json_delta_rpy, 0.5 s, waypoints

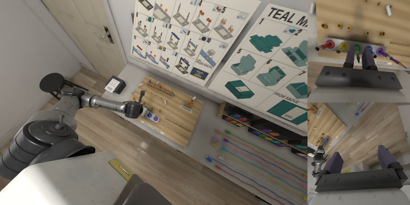R 300 -330 596, 0 0 -100, -39 -92 0, 94. L 337 225 142, 42 6 -90, 14 -99 0, 22. Base. Head 37 69. Camera 205 34 814, 29 22 -93, 60 -80 0

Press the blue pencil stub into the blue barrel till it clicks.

{"right": {"position": {"x": -0.1, "y": -0.1, "z": 0.0}}, "left": {"position": {"x": 37.6, "y": 12.7, "z": 25.8}}, "base": {"forward": 0.0, "left": 0.1, "turn_left": 0.0}}
